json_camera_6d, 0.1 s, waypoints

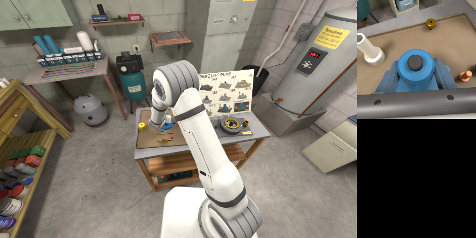R -93 -15 893, 8 -13 99, 99 7 -7, 51. Base. Camera 730, 0 -67 -74
{"arm": {"position": [-0.093, -0.015, 0.893], "rotation": [0.065, -0.989, -0.135, 0.995, 0.075, -0.073], "gripper": 0.051}, "base": [0.000, 0.000, 0.000]}

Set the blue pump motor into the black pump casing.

{"arm": {"position": [-0.093, -0.028, 0.879], "rotation": [0.073, -0.990, -0.124, 0.993, 0.083, -0.079], "gripper": 0.045}, "base": [0.001, 0.000, 0.000]}
